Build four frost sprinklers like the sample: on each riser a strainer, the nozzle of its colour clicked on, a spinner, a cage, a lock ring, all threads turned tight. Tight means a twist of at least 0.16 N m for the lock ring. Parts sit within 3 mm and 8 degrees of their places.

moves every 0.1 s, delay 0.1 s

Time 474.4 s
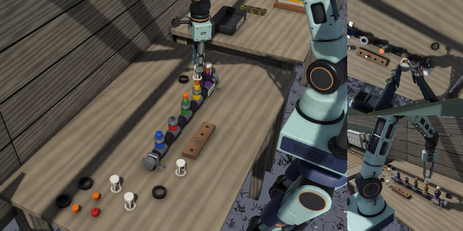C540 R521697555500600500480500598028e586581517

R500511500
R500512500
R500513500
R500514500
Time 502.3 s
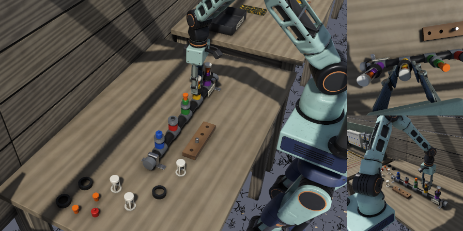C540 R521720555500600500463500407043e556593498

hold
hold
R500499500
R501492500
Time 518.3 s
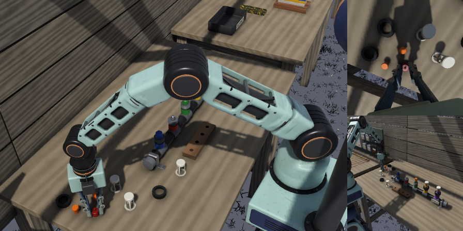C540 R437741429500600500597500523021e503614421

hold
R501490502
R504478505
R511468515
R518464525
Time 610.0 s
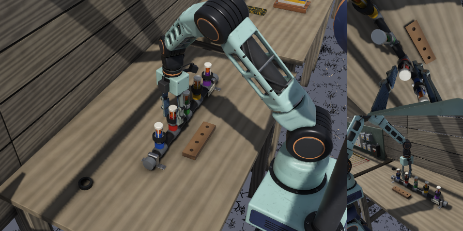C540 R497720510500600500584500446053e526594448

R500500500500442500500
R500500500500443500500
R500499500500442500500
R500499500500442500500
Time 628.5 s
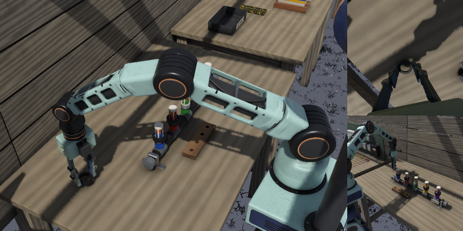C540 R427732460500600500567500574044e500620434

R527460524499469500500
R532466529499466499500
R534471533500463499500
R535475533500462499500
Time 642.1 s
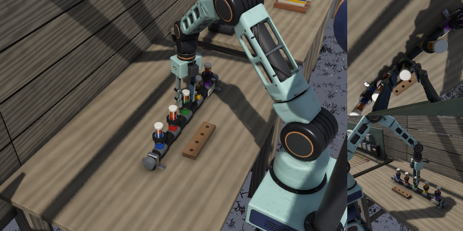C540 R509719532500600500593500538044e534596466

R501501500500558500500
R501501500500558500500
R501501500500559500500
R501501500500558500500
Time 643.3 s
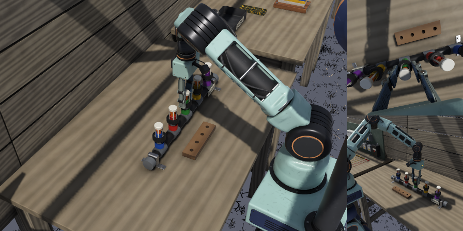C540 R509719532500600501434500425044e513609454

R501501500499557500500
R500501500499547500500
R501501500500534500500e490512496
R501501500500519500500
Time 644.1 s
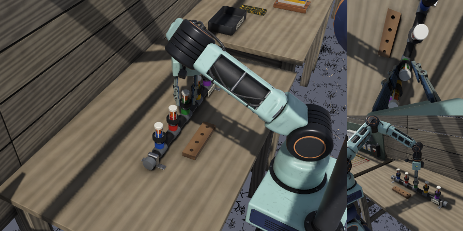C540 R509719532500600500400500491044e507615451

R501500500500500500509
hold
hold
R499501500500493500500
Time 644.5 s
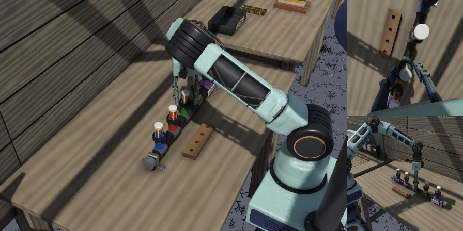C540 R509719532500600500400500491053e507615451

R499500500500476500500
R500500500500459500500
R500500500500448500500
R500500500500444500500
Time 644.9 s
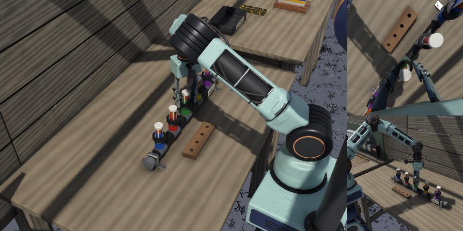C540 R509720532500600500419500441053e511610453

R500499500500442500500
R500500500500441500500e514488508
R500500500500441500500
R500500500500442500500
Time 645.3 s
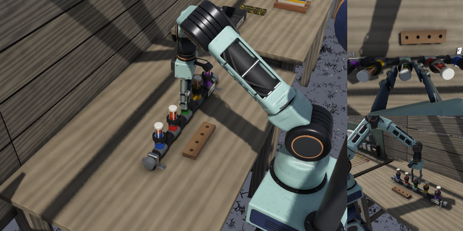C540 R509720532500600500496500400053e518605457

R500499500500442500500
R500500500500441500500
R500500500500442500500
R500500500500443500500
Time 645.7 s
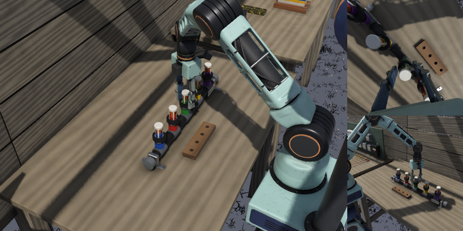C540 R509720532500600500575500433053e525600461

R500500500500442500500
R500499500500442500500
R500500500500442500500
R500500500500442500500e513496508
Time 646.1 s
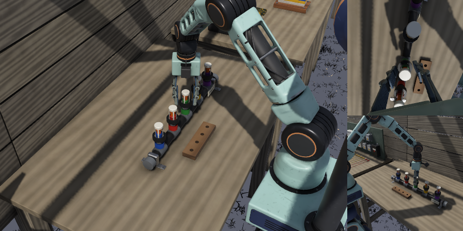C540 R509720532500600500599500516053e533597466

R500500500500442500500
R500500500500442500500
R500499500500442500500
R500500500500441500500
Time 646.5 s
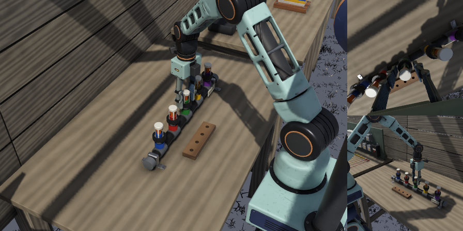C540 R509719532500600500549500587053e539595470

R500500500500443500500
R500500500500442500500
R500500500500441500500
R500500500500442500500
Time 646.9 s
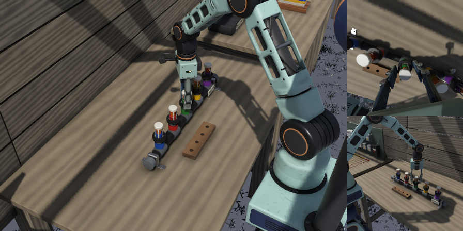C540 R509720532500600500464500593053e546595474

R500500500500442500500
R501500500500445500500
R501500500500449500500
R500500500500461500486
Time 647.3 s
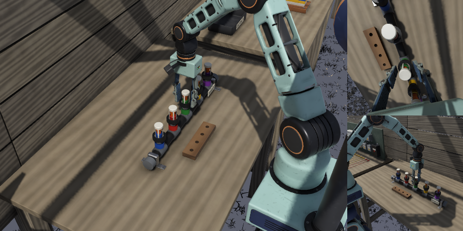C540 R509719532500600500407500536053e552595478

R500501499500480500500e502500501
hold
R500500499
hold
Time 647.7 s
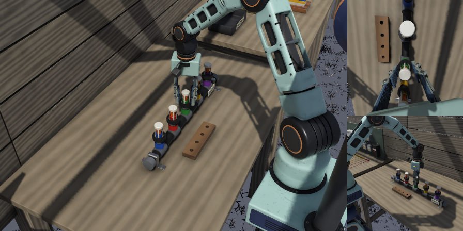C540 R509719532500600500402500519043e553595479

R500500499500501500495
R500500499500507500500
R500500499500524500500
R500500499499541500500
R500500499499552500500
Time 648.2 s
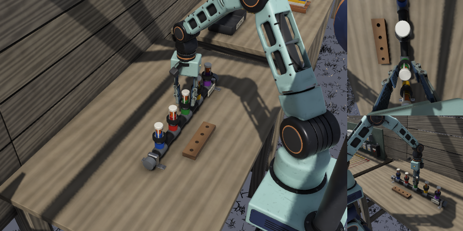C540 R509720532500600500409500542043e550595477

R500500499500557500500
R500500499500558500500
R500500500500559500500
R500500500500559500500
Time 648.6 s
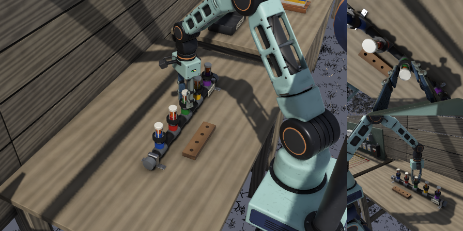C540 R509720532500600500472500596043e544595473

R500500500500558500500
R500500500500558500500
R500500500500559500500
R500500500500559500500e482504489
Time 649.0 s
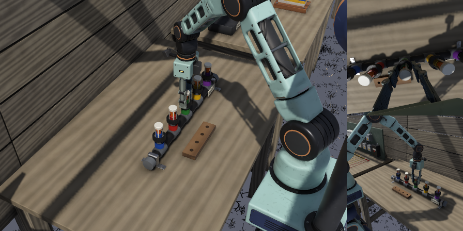C540 R509720532500600500557500582043e538596469

R500500500500559500500
R500500500500558500500
R500500500500557500500
R500500501500559501500
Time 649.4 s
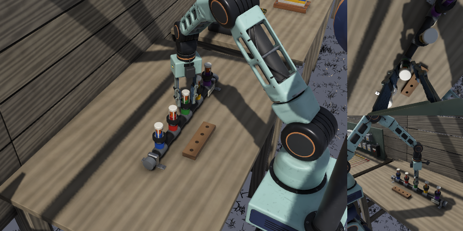C540 R509720532500600500600500508043e530598464

R501500500500559501500
R501500500500558500500
R501500500500559500500e482510489
R501500500500559500500
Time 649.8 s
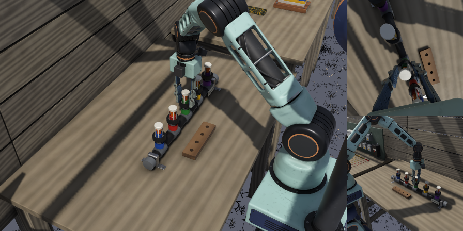C540 R509720532500600500568500427043e523601460

R501500500500558500500
R501501500500559500500
R501501500500558500500
R501501500500558499500
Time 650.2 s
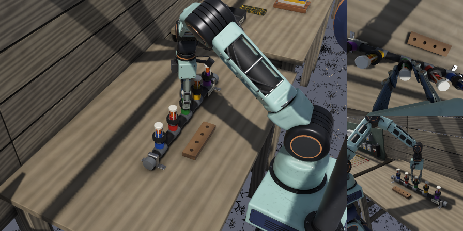C540 R509720532499600500486500401043e516606456

R501500500500553499500
R501500499500541499500e487512492
R501500499500526500500
R501500499500513500500
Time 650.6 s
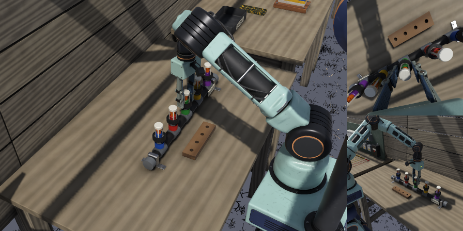C540 R509720532500600500426500433043e511610453

hold
hold
R501500500500500499514
hold
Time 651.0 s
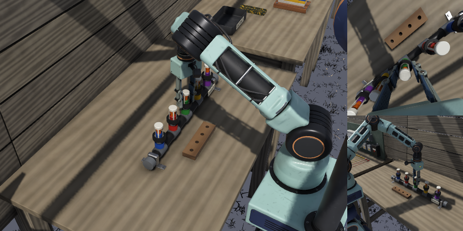C540 R509720532500600500421500438043e511611453

hold
hold
hold
R500492499
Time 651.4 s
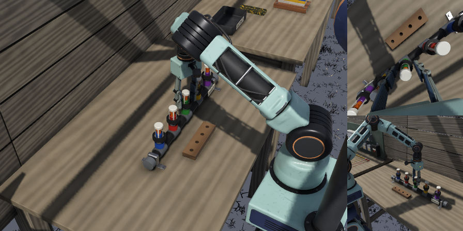C540 R509720532500600500421501438057e511611453

R500482499
R500469500
R500460500
R501461499500494500500
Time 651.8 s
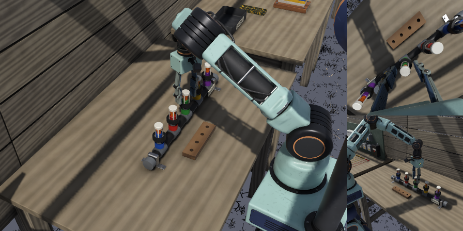C540 R509710532500600501421501438057e514605450

R502471496499487500533
R504479494499483500500
R506484492500483500500
R506487491500483500500
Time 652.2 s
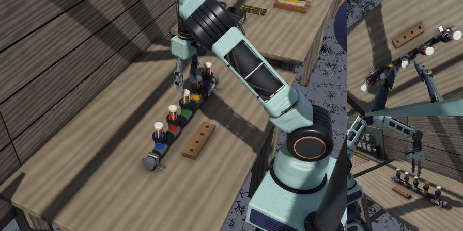C540 R511698530500600500435500424071e520598447

R506487490500482500500e510488492
R507489489500483500500
R508489488500483499500
R510489487499483499500
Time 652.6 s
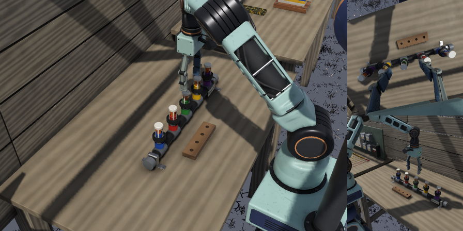C540 R513692525500600501457500410090e525592442

R510489486499483500500
R510491485500487500500
R510492486500493500500
R506496491
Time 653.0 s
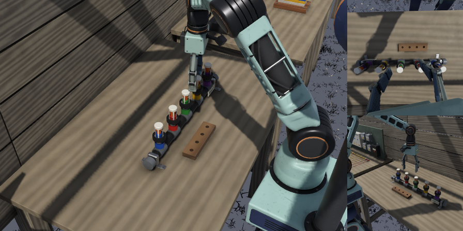C540 R518688519500600501478500402090e533585437

R502499497
R500500500500500499500
hold
hold
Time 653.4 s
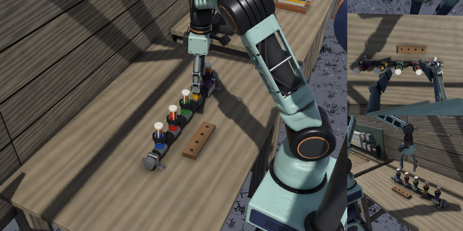C540 R519687518500600501479501402090e534585437

hold
hold
hold
hold
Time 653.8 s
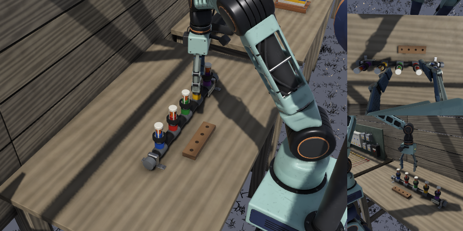C540 R519687518500600500479500402090e534585437

hold
hold
hold
hold
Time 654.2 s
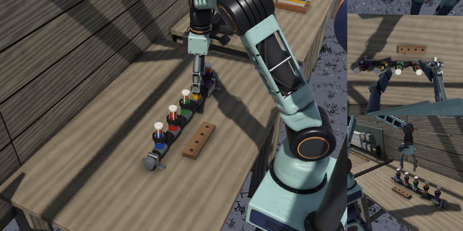C540 R519687518500600500479500402090e534585437

done
